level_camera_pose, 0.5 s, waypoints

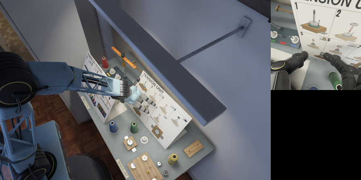R -18 960 598, 25 88 42, 75 10 -65, 39, tips 0 -32 176, 30 124 157, 0 30 178, -30 122 159. Base. Camera 1982, -2 83 55, 100 2 0
R495740399525588542575510435039t500500500i500500500m500500500r500500500 B500500500

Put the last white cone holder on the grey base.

R507756351534587536581492442039i500500501r500503497
